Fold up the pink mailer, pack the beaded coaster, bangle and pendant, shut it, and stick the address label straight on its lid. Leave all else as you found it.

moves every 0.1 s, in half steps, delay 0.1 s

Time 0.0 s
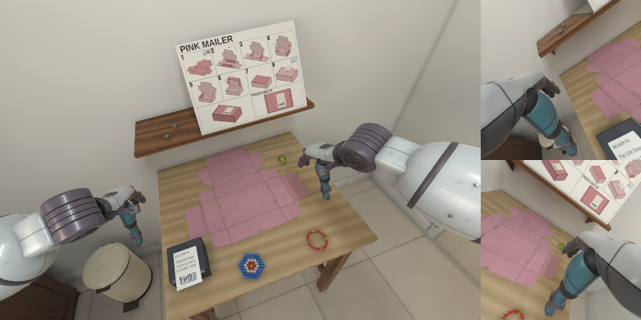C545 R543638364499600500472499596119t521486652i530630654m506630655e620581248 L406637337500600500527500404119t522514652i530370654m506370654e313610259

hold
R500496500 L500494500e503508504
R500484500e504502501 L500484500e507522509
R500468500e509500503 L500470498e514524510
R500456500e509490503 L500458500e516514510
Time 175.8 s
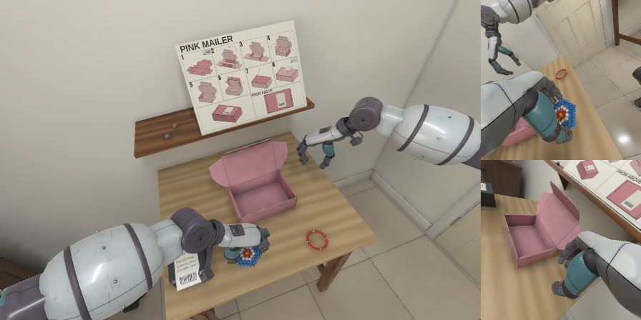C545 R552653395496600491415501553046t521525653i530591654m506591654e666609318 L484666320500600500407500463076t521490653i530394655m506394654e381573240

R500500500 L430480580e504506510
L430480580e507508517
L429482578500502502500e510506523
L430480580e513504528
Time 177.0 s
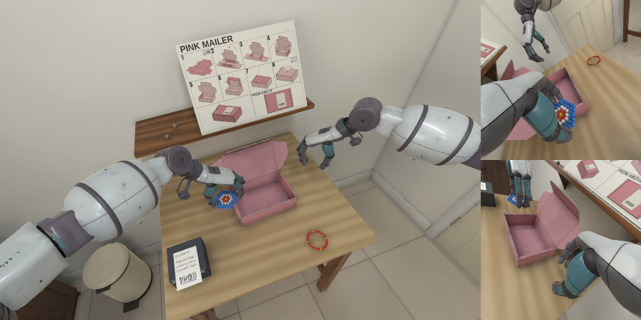C545 R552653395496600491415502553046t521525653i530591654m506591654e666609318 L471657365500600499407500464076t521490653i530394655m506394654e393576263

L595498550e557496566
L595500548e561502567
L589514541e558510560
L578532532e553514550
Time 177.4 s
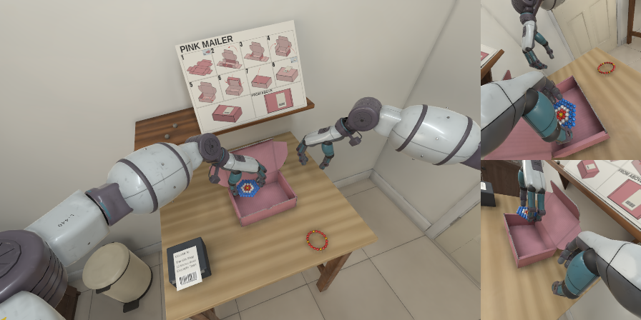C545 R552653395496600491415502553046t521525653i530591654m506591654e666609319 L491657375500600499406500465076t521490653i530394655m506394654e406575278

L556552522t500487499e538524535
L536566512e528534526
L515576506e514542512
L504578501e509544507
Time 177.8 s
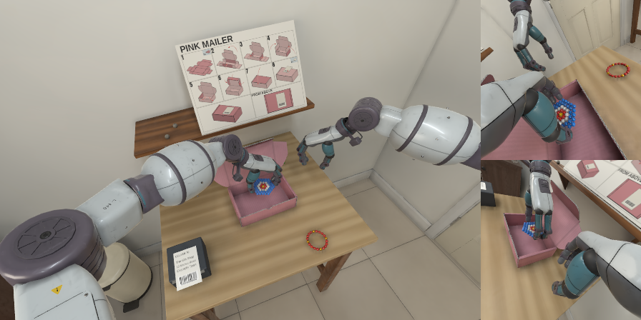C545 R552653395496600491415502553046t521525653i530591654m506591654e666609319 L504666381500600499406500465076t521490653i530394655m506394654e415580287

L500568500502500500500e507540505
L500554500e504532501
L500542498e505526503
L500532500
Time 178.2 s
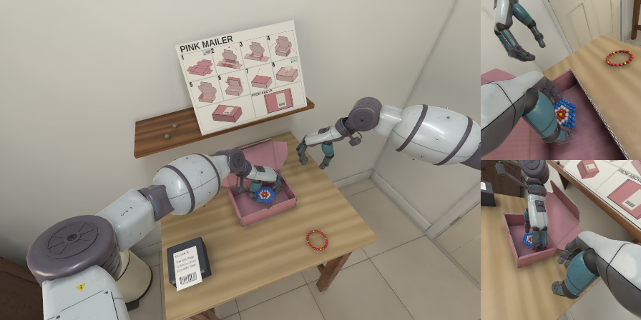C545 R552653395496600491415502553046t521525653i530591654m506591654e666609319 L505681381500600499406500465076t521490653i530394655m506394654e417588289

L500518500
hold
L500500500
hold
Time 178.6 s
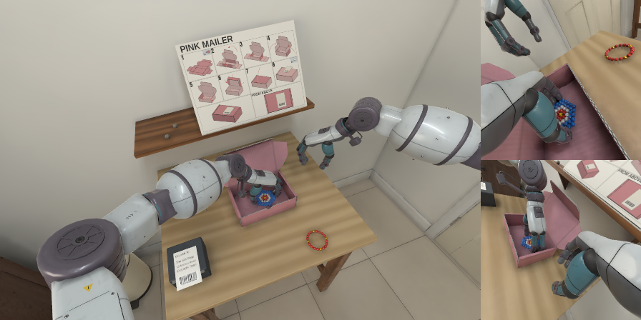C545 R552653395496600491415502553046t521525653i530591654m506591654e666609319 L505685381500600500406500465076t521490653i530394655m506394654e418591289

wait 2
Lt500494500i500504500m500502500
Lt500501500i500501500m500501500
Li500499500m500499500
hold
Lt501500500i500498500m500498500
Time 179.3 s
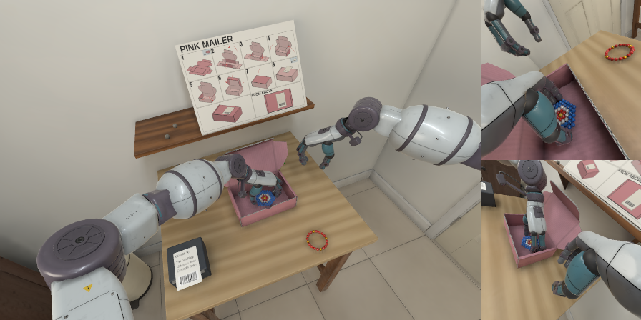C545 R552653395496600491415502553046t521525653i530591654m506591654e666609319 L505685381500600500406500465078t521492653i530393655m506394655e418591289

Lt500501500m500498500
Lt500505500i500495500m500494500
Lt500505500i500495500
Li500497500
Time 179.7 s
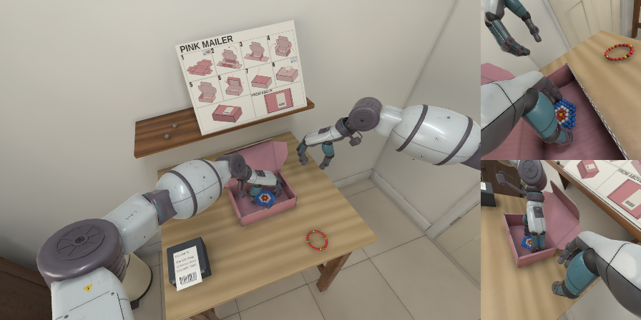C545 R552653395496600491415502553046t521525653i530591654m506591654e666609319 L505685381500600500406500465082t521493653i530390655m506391654e418591289

Lm500499500
L500486500
L500460500
L498430498e489456494
